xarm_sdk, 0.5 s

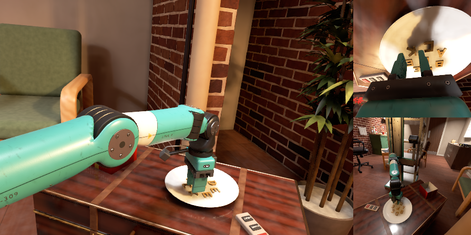R 796 235 509, 0 0 -100, 0 100 0, 30. Camera 503 -353 925, 32 89 -32, 95 -31 9
arm.set_servo_cartesian([795.8, 234.6, 508.6, -179.8, 0.0, 179.9])
arm.set_gripper_position(271)

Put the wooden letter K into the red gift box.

arm.set_servo_cartesian([795.3, 234.1, 488.4, -180.1, 0.3, 179.9])
